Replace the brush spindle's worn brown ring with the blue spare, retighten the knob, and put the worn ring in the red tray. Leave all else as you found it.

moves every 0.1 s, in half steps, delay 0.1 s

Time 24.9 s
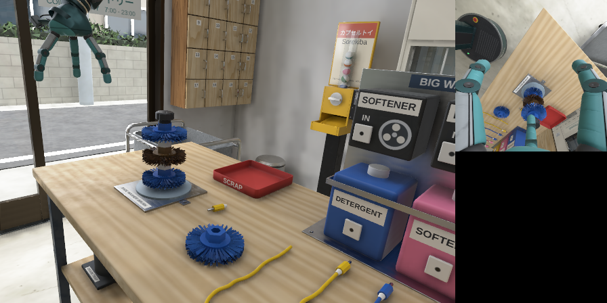C517 R408518448500600500561500579148t500416653i573542653m427542653e406440400

hold
R500498500t500506500i495497500m505497500
R501498502t500512500i490494500m510494500
R501498502t500511500i490494500m510494500
Rt500509500i491495500m509495500
R500498500t500506500i491495500m509495500
Rt500505500i491495500m509495500
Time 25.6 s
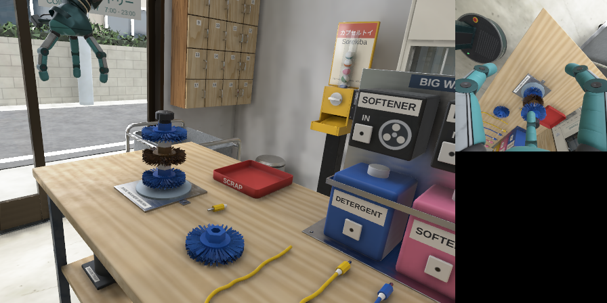C517 R408518448500600500561500579126t500428653i562536653m438536653e406441400

Rt500505500i491495500m509495500
Rt500507500i491495500m509495500
Rt500508500i491495500m509495500
R500494500t500508500i490494500m510494500
R500482500t500508500i490494500m510494500e500474500
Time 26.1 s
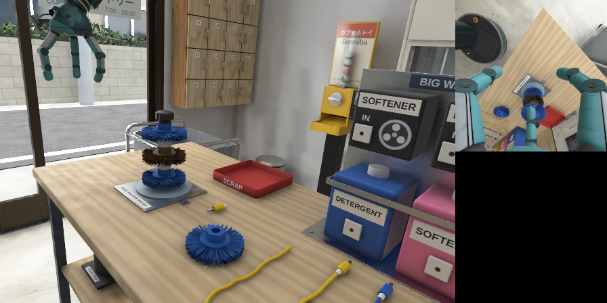C517 R408518448500600500561500579099t500438653i548528653m452528653e406440400

R500468500t500508500i490494500m510494500e501462502
R500466500t500508500i496497500m504497500e500462500
R499478498t500508500i496498500m504498500e501478497
Rt500510500e499494498
R500500500t500506499i490494498m510494498e501502497
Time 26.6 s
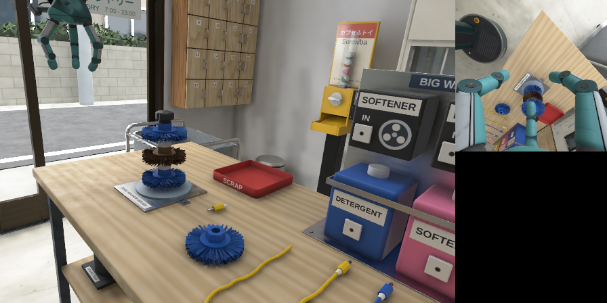C517 R408511448500600500561500579074t500451653i538522653m462522653e406433401

Rt500501500i499499500m501499500
Rt500502500
hold
Ri502501500m498501500
R505502502501504497500
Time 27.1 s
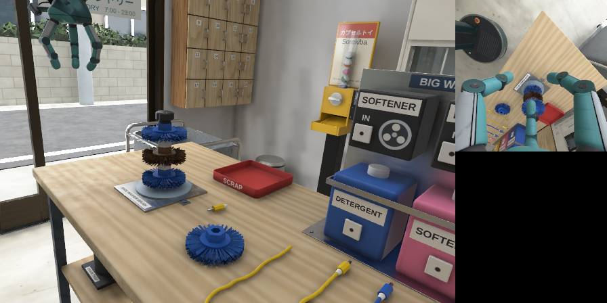C517 R408511448500600500561500579066t500457653i535520653m465520653e406433400

R515508508504514494500
R525514514504524489500
R534516519503534485500e509546487
R542522517506542481500e512552487
R548522516508550480500e512556485
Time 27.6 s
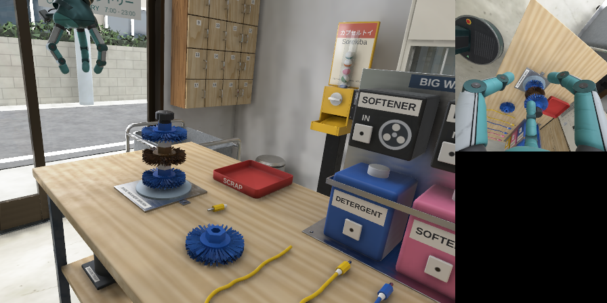C517 R413514451508600502573493568066t500458653i536520653m464520653e407438399

R547522510507558483500
R545520504508564485500
R542518499507566487500
R536516491507564492500
R524514486506562495500
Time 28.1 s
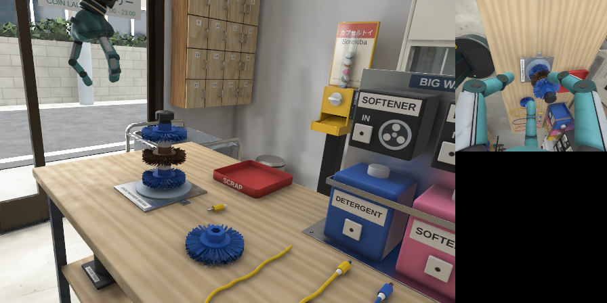C517 R426519453524597498595477519066t500458653i536521653m464521653e411454394

R518512482506556499500
R512508483507548501500
R505504484505540502500
R503504487504530503500
R501502493501520502500
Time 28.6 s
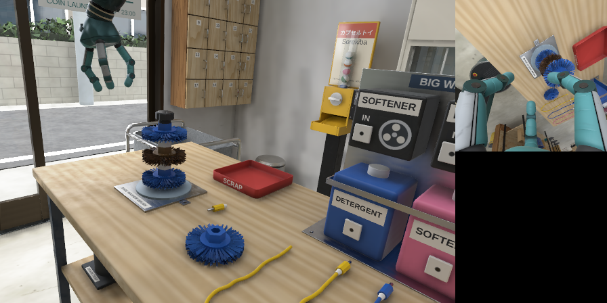C517 R431522448522597492592476470066t500458653i536521653m464521653e412468385

R500500496500508500500
hold
hold
R500500500
hold
B504500493
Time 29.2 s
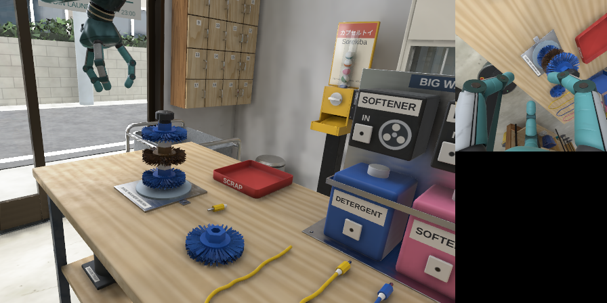C517 R431522447521597491590477462066t500458653i536521653m464521653e412471384

B512500477
B520499459
R509504504 B525499449
B524499452
B519499463
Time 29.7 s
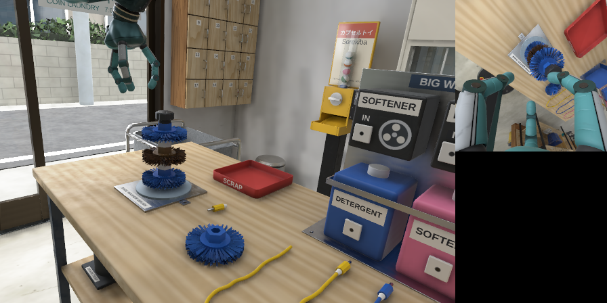C517 R450522446520597489585477453066t500458653i536521653m464521653e426470385

B510500481
hold
R487494496
R490496498
hold
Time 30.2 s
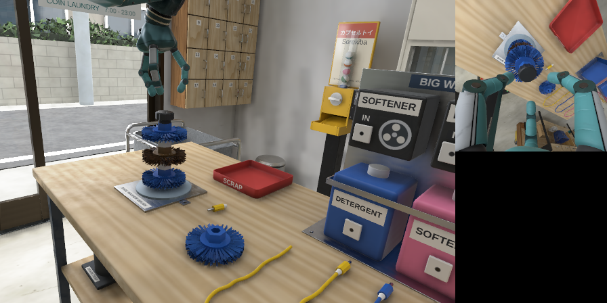C517 R464522445519597488582477447066t500458653i536521653m464521653e435470386

hold
hold
hold
hold
hold
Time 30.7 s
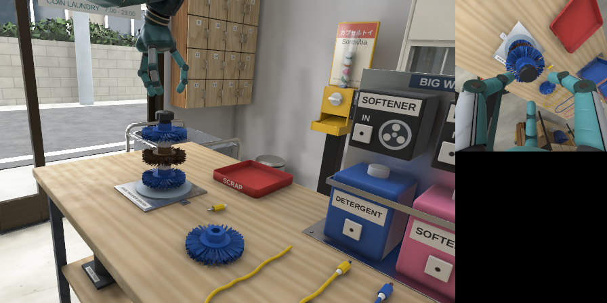C517 R464523445519597488582477447066t500458653i536521653m464521653e435470386

R502508499500524500500t500502500i498499500m502499500
R508520498500552500500t500504499i496498499m504498499
R512528496500574500500t500514496i483490495m517490495
R512532496500588500500t500503499i497498499m503498499
R507536496502592499500t500511497i487492496m513492496
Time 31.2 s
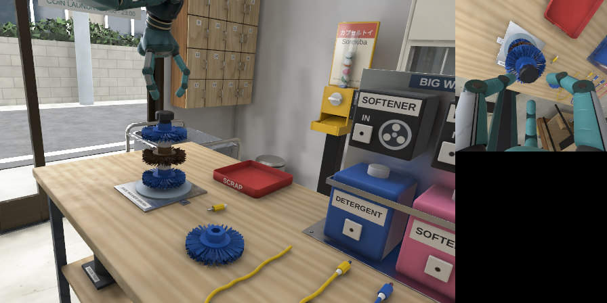C517 R465526444514597482559477423055t500463652i530518651m470518651e434472384

R504538498502590499500t500495502i507504502m493504502
R500536500502580499500
R500532500500568500500i509505503m491505503
R500524500500552500500
R500516500500534500500
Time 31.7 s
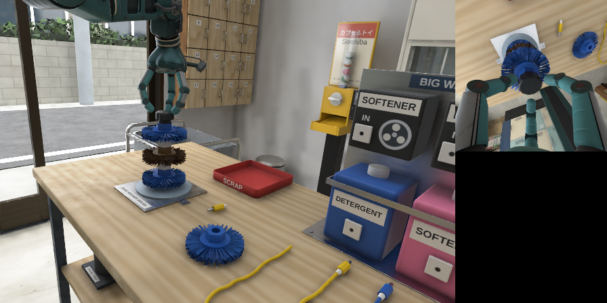C517 R465535444497597477488477403055t500463652i531518652m469518652e432476382

R500508500502518499500
hold
R500500500499500498500
hold
hold
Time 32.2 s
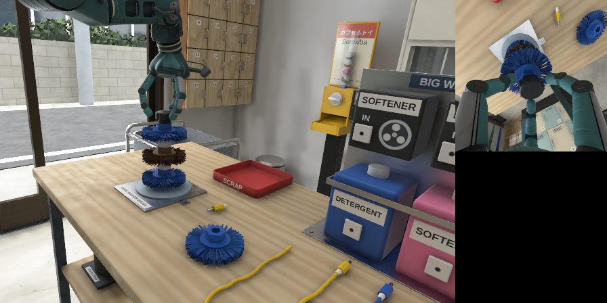C517 R465538444494597479471478407058t500463652i532519653m468519653e432477382

hold
R502500499t500505500i495497500m505497500
R503500501
R504500503500498500500
Rt500505500i495497500m505497500
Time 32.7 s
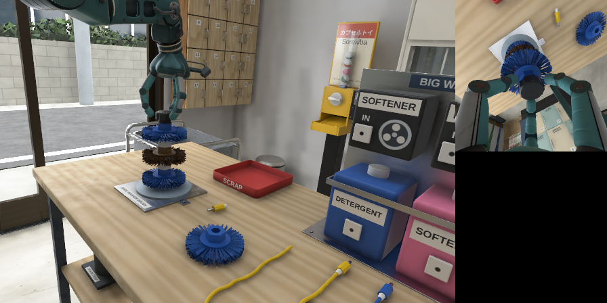C517 R466538444494597478472477407051t500466652i529517653m471517653e432476382

R500498500500498500500i495497500m502499500
Rt500504500m501500500
Rt500505500i500500499
R500500500500494500500t500505498i492496497m508495497
R498500501500470500500t500514494i479488490m522488490
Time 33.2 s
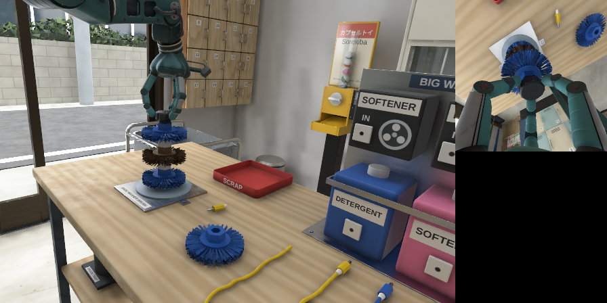C517 R466538444494597478473477406044t500471653i526515653m472516653e432476383

R497500499500442500500t500523489i468482482m533481482
R497498499500414500500t500525488i466481479m534480479
R499498498498394501500
R499498498498386501500m533481480
R500498496501384502500
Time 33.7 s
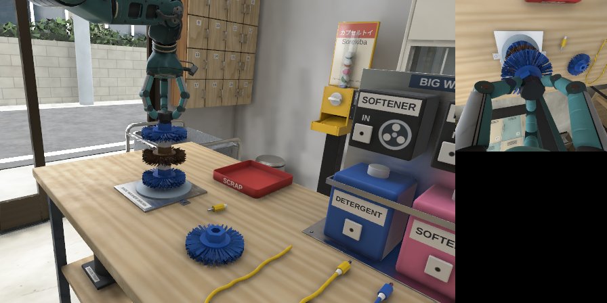C517 R465538444508597478532477408039t500474651i524514652m474515652e433474383

R503498496501384502500
R503498496498384501500
R505498497499386498500
R505498497500386500500
R508498498499384498500
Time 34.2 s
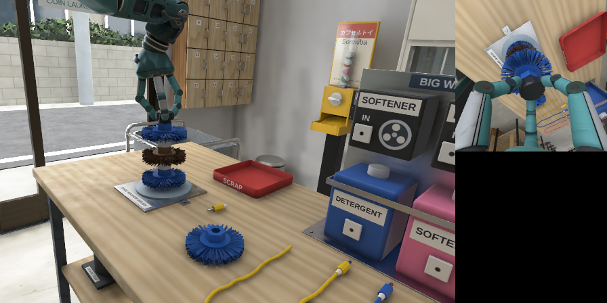C517 R465538444523597497596477485039t500474651i524514652m474515652e436468387

R509498500499384498500
R509498500499386498500
R510498502499386498500
R509498504499384498500
R509498504501384497500
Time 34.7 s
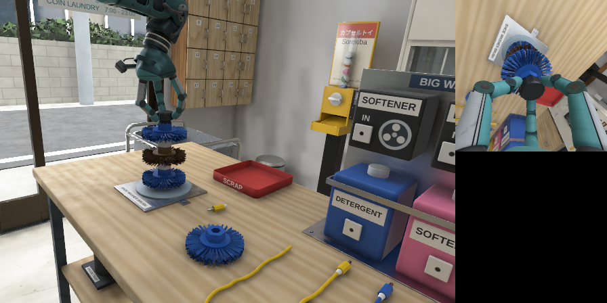C517 R465538443515597517567478571039t500474651i524514652m475515652e437462390

R508498507501384497500
R508498507501384497500
R507498510501384497500
R505498511503384496500
R505498509504384498500
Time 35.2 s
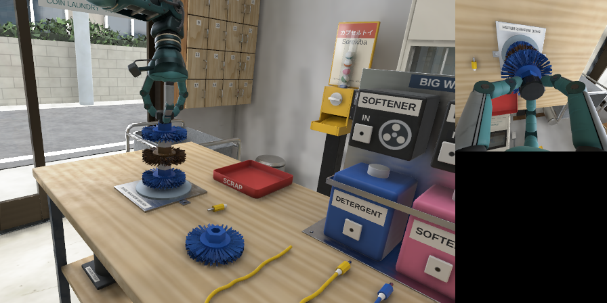C517 R466538443489597520459478588039t500474651i524514652m475515652e434465390

R503498510502384499500i466482479m533482480
R501498511502384499500i466482479m533482480
R500498509504388498500i466482479m533482480
R499498507504402498500i466482479m533483480
R499498507502422499500i466482479m533483480
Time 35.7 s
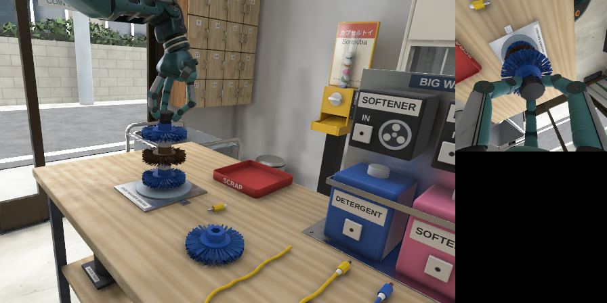C517 R466538443477597500403477505039t500474651i525514652m475515652e432472386

R498498505502454499500i466482479m534483480
Ri466482479m534483480
R499498503t500523489i466482479m534483480
Ri466482479m534483480
Rt500518492i473486486m526487486
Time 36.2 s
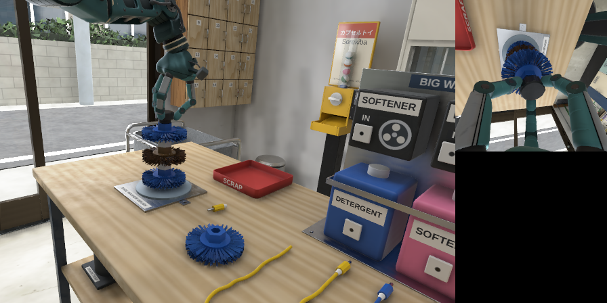C517 R466538444479598492408478469039t500474651i525514652m475515652e431475384

Rt500506498i490495497m510495497
Rt500499500i501500500m499500500
R499498503501502502500t500499500
R498500501501508502500t500498500i501500500m499501500
R500500500500532500500t500498500i501500500m498501500
R499500498498560501500t500495500i503502499m496502500
R498500496499586503500t500495500i504502499
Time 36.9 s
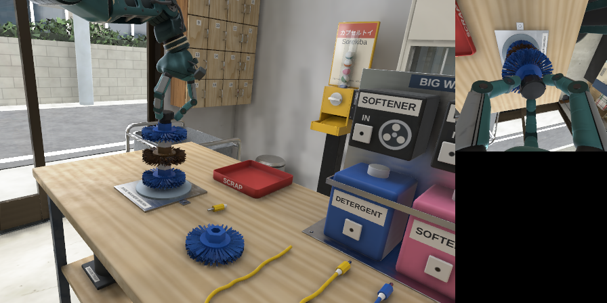C517 R466537444477597496404477484046t500470652i528516653m472516653e431474385

R498500496501604502500
R500500496500610500500t500498501i501501500
R500500496500612500500t500499501
R499498498500612500500
R497500499498610501500t500499500
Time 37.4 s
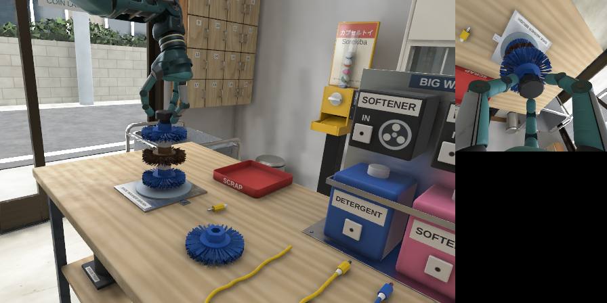C517 R466537444484597518434476571054t500465653i531518652m469518653e433470387

R497500499498610501500
R497500499500612500500
R497500499500612500500
R498498501500612500500
R500498500500614500500
